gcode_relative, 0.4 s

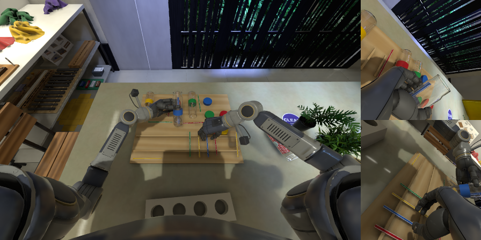R 387 -133 69, 1 1 -100, 4 100 1, 21, tips 15 29 125, 24 65 126, 7 65 125, -10 40 66, -21 39 59. L 526 13 147, 5 -100 -1, -86 -5 50, 40, tips 15 -19 124, 21 -74 125, 4 -74 125, -12 -75 121, -28 -88 110. Base. Head 0 57. Camera 103 -1 669, 54 0 -84, 0 -100 0

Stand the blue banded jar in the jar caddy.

T1 G91 G1 X-0.5 Y-0.6 Z-17.0 A0.0 B0.0 C0.0 S21.6
T2 G91 G1 X0.0 Y0.0 Z0.0 A0.0 B0.0 C0.0 S25.1
